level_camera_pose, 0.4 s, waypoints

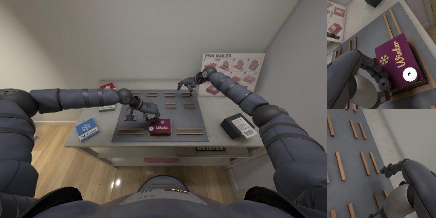R 149 526 556, -2 100 1, -71 -2 71, 95, tips 16 -9 124, 24 102 126, 7 102 126, -10 40 66, -21 39 59. L -69 543 344, -1 100 0, -99 -1 -17, 19, tips 16 -30 124, 23 -64 126, 6 -63 125, -10 -41 57, -22 -40 52. Base. Head 0 52. Camera 615, 0 79 61, 100 0 0
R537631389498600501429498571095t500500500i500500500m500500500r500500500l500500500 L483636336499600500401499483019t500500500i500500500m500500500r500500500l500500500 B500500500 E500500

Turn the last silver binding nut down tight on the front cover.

Rm499500500 L483636336500600500412500547004t500492498i499505499m500503498r499499499 E500499
